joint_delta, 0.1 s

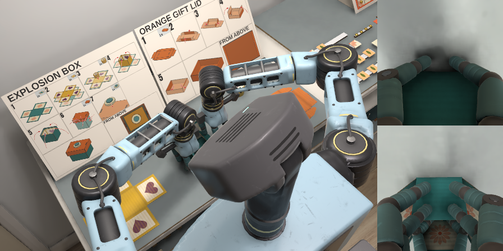R joints 83 50 -94 108 -97 82 57, 449 -188 916, -1 1 -100, -100 -2 1, 23, tips 18 -19 131, 19 20 131, -19 19 131, -19 -20 131. L joints 80 -3 -100 69 -95 77 74, 448 -85 865, 0 -1 -100, 100 1 0, 22, tips 18 19 131, 19 -19 131, -19 -18 131, -19 18 131. Torso joints 717. Base. Camera -109 202 1870, 53 -29 -80, -57 -82 -8

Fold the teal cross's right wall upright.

R470493479483483439494501t500500500i500500500m500500500r500500500 L497495496493498500500500t500500500i500500500m500493502r500506502 T499 B500500500
